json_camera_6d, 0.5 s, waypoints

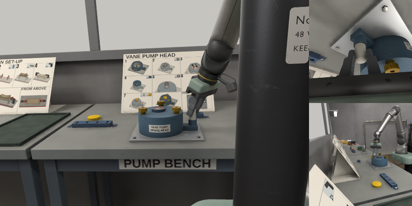R 129 28 749, -27 83 50, -69 19 -69, 21. Camera 272, -4 -97 -22
{"arm": {"position": [0.129, 0.028, 0.749], "rotation": [0.669, 0.529, -0.523, -0.695, 0.194, -0.693], "gripper": 0.021}}

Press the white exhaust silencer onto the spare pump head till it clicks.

{"arm": {"position": [0.129, 0.027, 0.748], "rotation": [0.666, 0.525, -0.530, -0.700, 0.192, -0.688], "gripper": 0.033}}
